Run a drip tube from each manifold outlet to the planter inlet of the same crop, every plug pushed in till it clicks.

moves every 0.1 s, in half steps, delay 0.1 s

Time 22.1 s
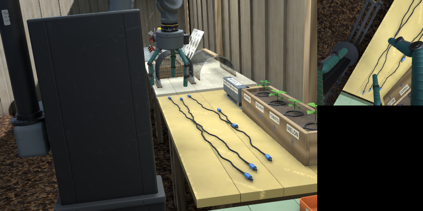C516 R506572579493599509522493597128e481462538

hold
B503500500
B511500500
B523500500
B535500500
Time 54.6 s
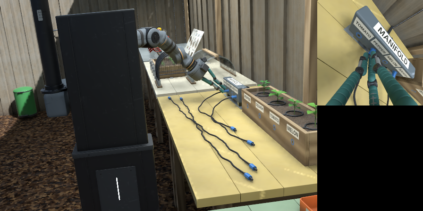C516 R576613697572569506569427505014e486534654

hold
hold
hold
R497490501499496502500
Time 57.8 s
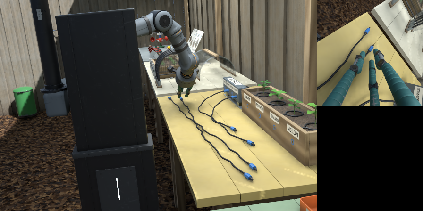C516 R525616704491569572491427568030e501517635

hold
hold
R497506522500502500488
R492514540
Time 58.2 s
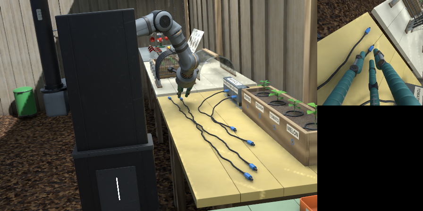C516 R524617706491568572492427568028e501518636

R493524536
R497532519
R500524507
R502516501
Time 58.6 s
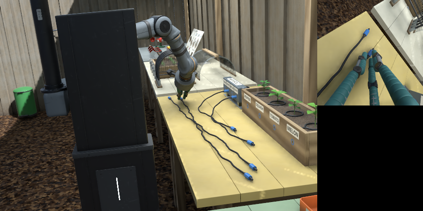C516 R523622711491569572492427568018e500523640

R500510500
R500508500
R500504500
hold
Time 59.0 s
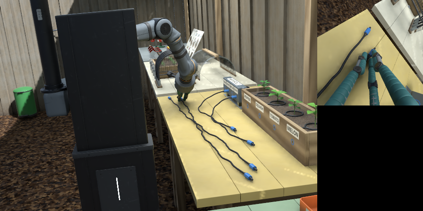C516 R523624711491568572492427568018e501525640

hold
R500502500500500500482
R499502502
R499502504
hold
R501498503
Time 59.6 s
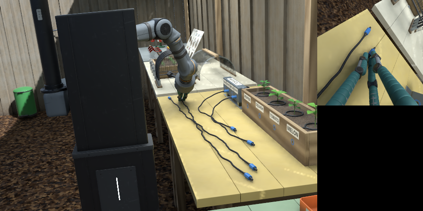C516 R523624712491568572492427568011e501525640

R499492502500502500500
R501472498500508500500
R504452493500516500500
R511446488497524501500
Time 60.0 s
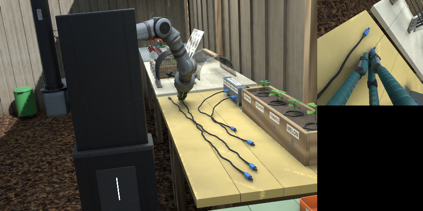C516 R524620711495568573495427568010e497520639

R520450485493530503500
R529464481491534503500
R533480476489534502500
R534486475489534502500
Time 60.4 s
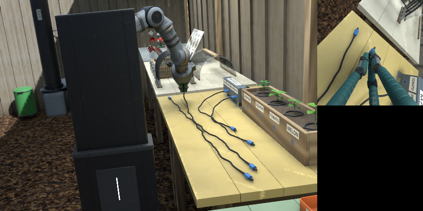C516 R528611707510572569513431571009e491509638

R534486475491536503500
R534486475491536503500
R532488473491534503500
R535490473491536503500
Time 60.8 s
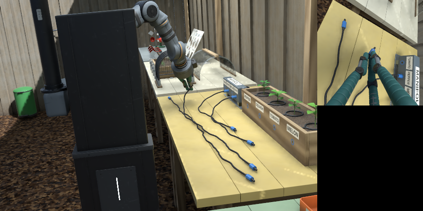C516 R536608702525577559533436569010e487504638

R538490472493536500500
R535494473494536498500
R535494473497536498500
R535498473499536497500
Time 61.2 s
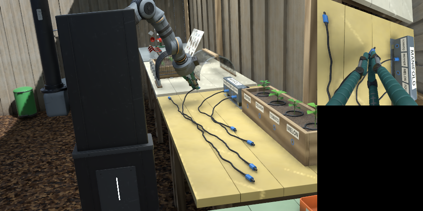C516 R543606696538580546552440561010e483503638

R536502471502536494500
R535504473501536491500
R535504473501536491500
R535506473504536491500
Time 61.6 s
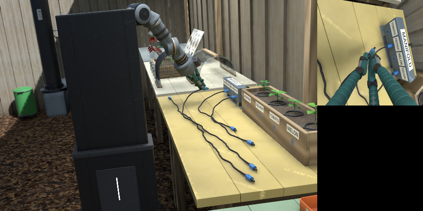C516 R551606689553578534564437544010e477512636

R535510473505536489500
R535510473506536487500e473576489
R537510474506534487500
R537514477504532491500
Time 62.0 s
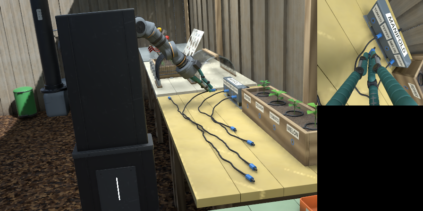C516 R559608683565573521569431523010e472526635

R539518481503530492500
R540522491502524494500
R533520498502518497500
R520512499
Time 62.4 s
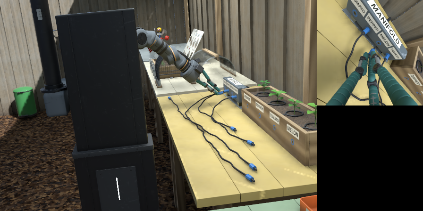C516 R568612680572569508569428508010e475535640

hold
Re498510499
hold
R500502500
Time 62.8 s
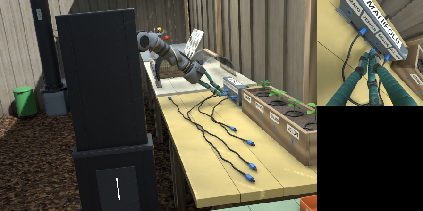C516 R569613680572569507569427506010e476537640

hold
hold
R509500501499502502500
R518500502499504502500
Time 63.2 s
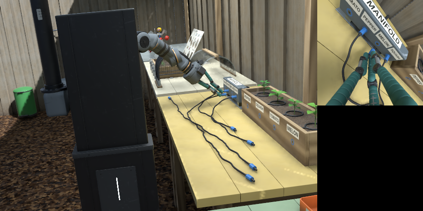C516 R569613680572569507569427506010e477537640

R521502505
R518502505501500503500
R518500502
R519498501
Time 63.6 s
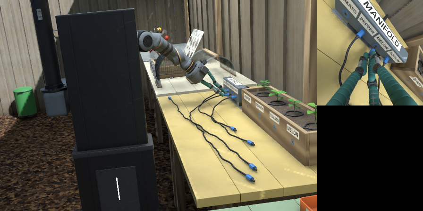C516 R574614680571570505570429505010e481536642

R523498498501502498500
R532496495501502496500e519514501
R544494491501502496500
R552490487502502494500
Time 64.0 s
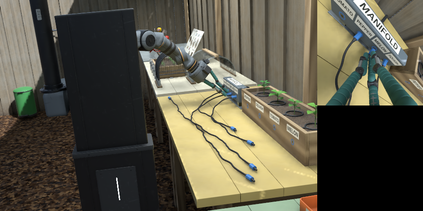C516 R576614680571570505570429505009e484536643

R552490487501504491500
R548492486501504488500
R504504501500498500500 B500500500
R504504501501498503500
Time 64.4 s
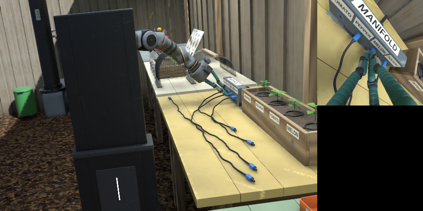C516 R577614681571570505570429505009e484535643

hold
hold
hold
R506504499500500500521
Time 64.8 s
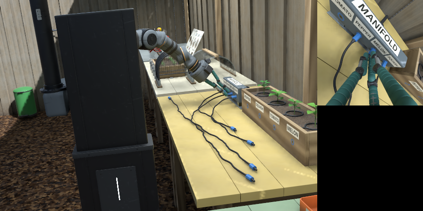C516 R577614681570571505571430505009e484535643

hold
hold
hold
hold
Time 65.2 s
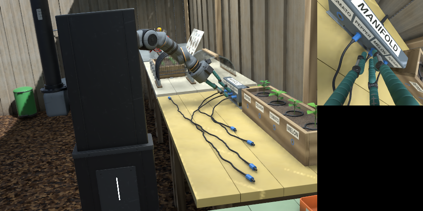C516 R578614680570571505571430505030e485536643

hold
R497492501500498500500
R492474502500490500500
R483462503500480500500
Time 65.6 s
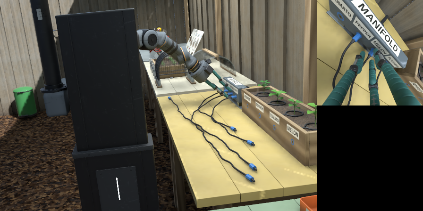C516 R577613681570571506571430506030e484533642

R470464509498472503500
R461472515497468505500
R457484521496466507500
R453494524494464508500
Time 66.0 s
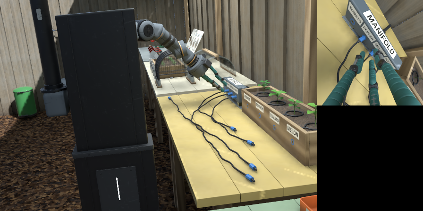C516 R570606683566573520569431523030e481521637

R452498525496464509500
R452498525496466509500
R451498522494466508500
R450498524496464507500
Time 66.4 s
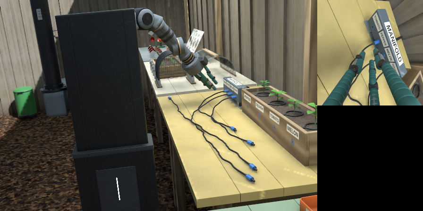C516 R560605689554577534564436543030e483509637

R450500524497464508500
R450502524498464506500
R450504524498464506500
R447504525501464506500e527474506
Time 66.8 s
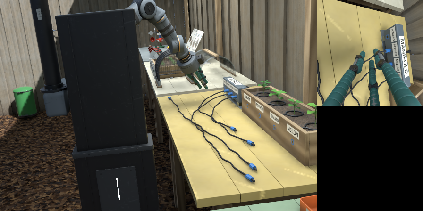C516 R549604694541580545552439560030e487501638

R447504525502464504500
R450506524503464502500
R447510525506464502500
R448512523507464500500
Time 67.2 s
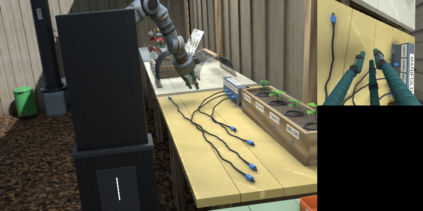C516 R537605700526579555535439571030e490499639

R448512523507464500500
R450512524508464498500
R450512524510466499500
R448512523510466499500
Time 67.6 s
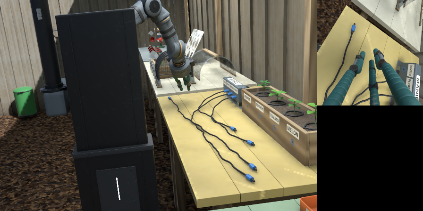C516 R526608705510575565514434574030e492503639

R448512523511466498500
R452516525511466498500
R459520525508468498500
R467526524506470499500
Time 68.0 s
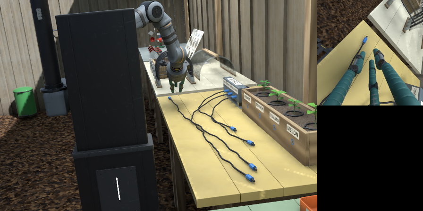C516 R514611710494570571495429570030e494510641

R481530521503478499500
R492526516502486501500
R496512507
R499502502
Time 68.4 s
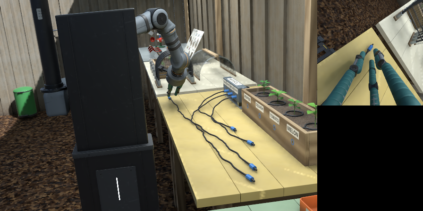C516 R511617715483569571484428567030e498516644

R500500500500500500500
R500500500
hold
R497502508500500500488
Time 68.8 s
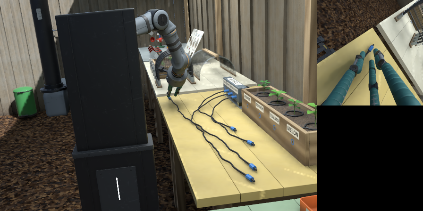C516 R511617715483569571484427567030e498516644

R492506526
R488516535
R491528528
R497530515503500499500
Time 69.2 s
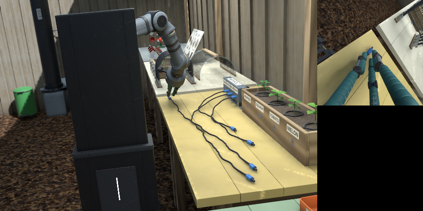C516 R509619720483569570484427567018e496520648

R499520504
R500512500500500500500
R500510500
R500508500
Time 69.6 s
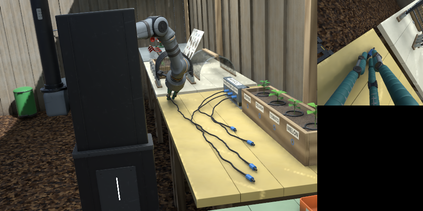C516 R509624721482568571484427566018e497524649

hold
hold
R499504502500500500482
hold
R499504504
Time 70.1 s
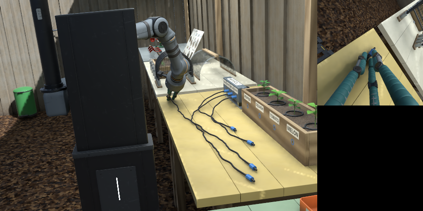C516 R509624721482568571484427566016e497524649

R498502506
R498500503
R499494502
R503474499500508500500
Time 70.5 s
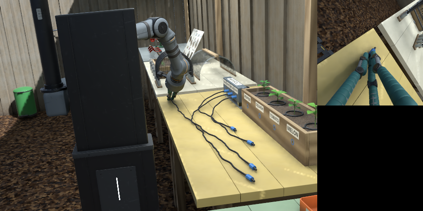C516 R508624722482568571484427566010e496524649

R506452494498518499500
R512446493497526501500
R522450496494530501500
R534466496492532502500
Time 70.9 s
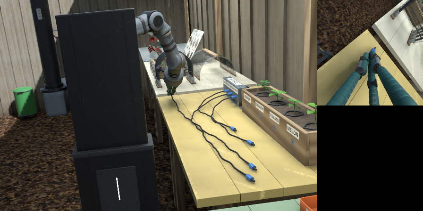C516 R510614721493569572494428569009e490513647

R539480495491534503500
R539486495491536503500
R538486494489534502500
R539486492490534501500
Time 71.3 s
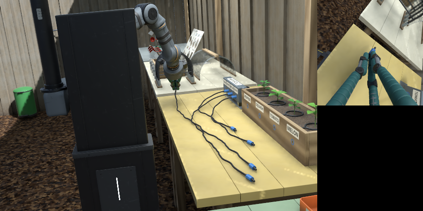C516 R519610720509574566515433573009e485507647

R541486494492534502500
R542488495492536502500
R542490495493536500500
R542492495494536498500
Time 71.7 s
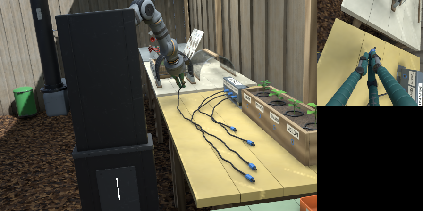C516 R528607718525579557535438571009e483504649

R542492495496536499500
R543496493497536498500
R543498493499536497500
R541500494502536494500
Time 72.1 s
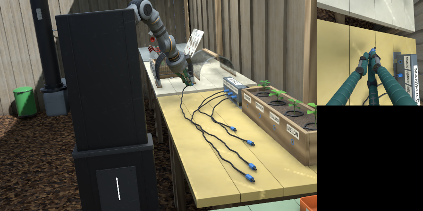C516 R537606717539580546552440561009e480506652

R542502492503536492500
R543504493503536492500e475562505
R542506495504534491500e480564508
R541510494504534491500
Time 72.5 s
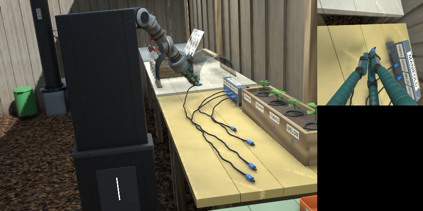C516 R547606715553578534564437543009e476517653

R543510493505534489500
R542508495505534489500
R541510494505534489500
R542514495506532492500
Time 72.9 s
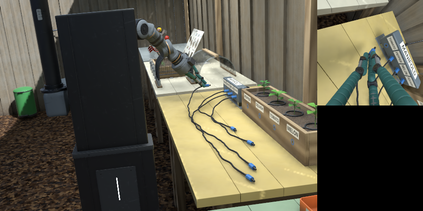C516 R556609713566572521568431524009e475529657

R544518496504530493500
R542520499503524495500e527556521
R533520501501516498500
R519514501500508500500
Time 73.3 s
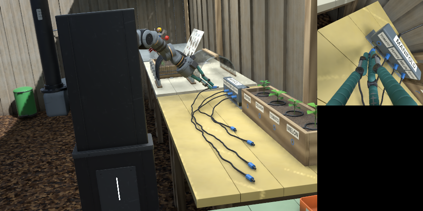C516 R565613712572569508569428507009e481540662

hold
hold
hold
hold
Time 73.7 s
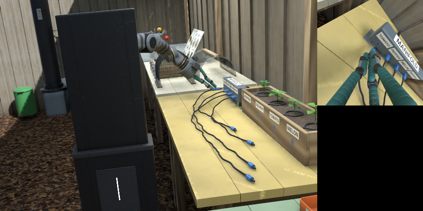C516 R566614713572569507569428506009e482541662

R510500500
R517498500
R520498499
R518500502
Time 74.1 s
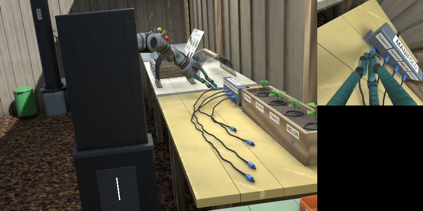C516 R569613712572569506569428506009e485541662

R518500502
R519500501501500503500
R526498498500500500500
R532496495499502497500
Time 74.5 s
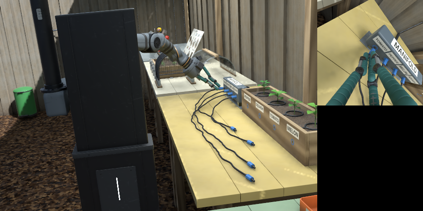C516 R572613713571570506570429506009e489541663

R551494489501504496500
R563492482502504494500
R566492482502504489500
R557492480502504487500
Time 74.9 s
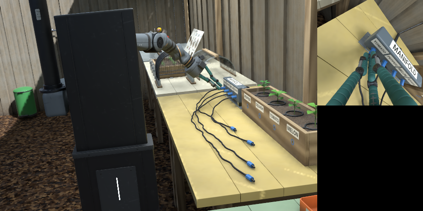C516 R574613713571571506570429506009e492542663

R539494485501502491500e504520491
R520494492501502496500
R508496496499502497500
R501498496499500497500
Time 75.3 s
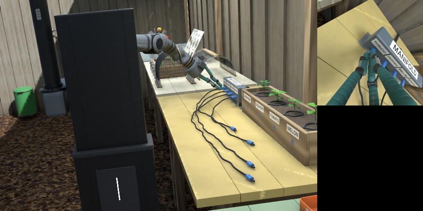C516 R574614713571570506569428506009e490543662

R499498494
R501498496500502500500
hold
hold
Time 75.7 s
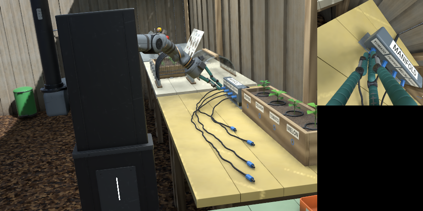C516 R574614713572569506569428506009e489542662

R498498496500500500521
R498498496
hold
hold
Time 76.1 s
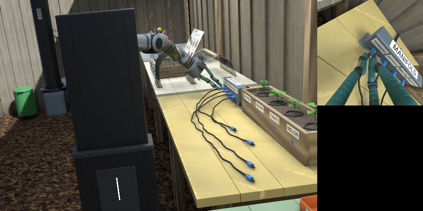C516 R574613712572569507569428506020e489542662

hold
hold
R498496499500502500500
R493478493500510500500
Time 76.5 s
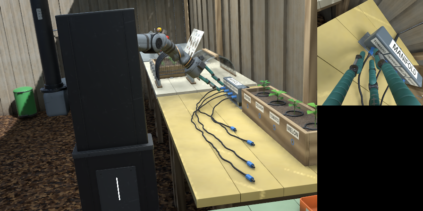C516 R574613712572569506569428506030e489542662

R487460484499518502500
R482460459501524506500
R486470428503530507500
R491482407502534508500e490464479
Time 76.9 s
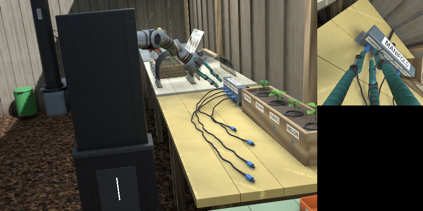C516 R571606706570571497571430495030e486534662

R490492397502534511500
R492498393501534513500
R492496391502534511500e506466466
R491498392501534510500e506476466
